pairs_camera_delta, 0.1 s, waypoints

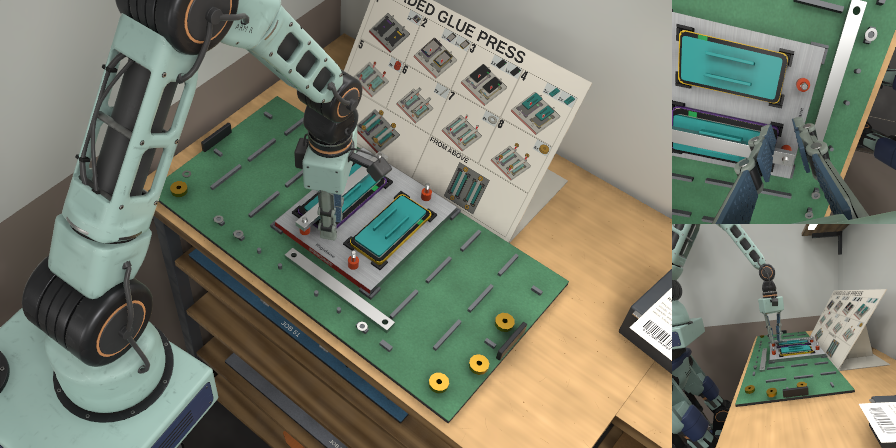R -8 -6 1353, 0 62 79, -24 77 -60, 27. Base. Camera 1137, 1 -62 -78

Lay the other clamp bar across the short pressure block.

position x=-19 y=+48 z=-20 rotation rx=-0.8 ry=+14.8 rz=+19.1 | base forward=+0 left=+0 turn_left=-0.1
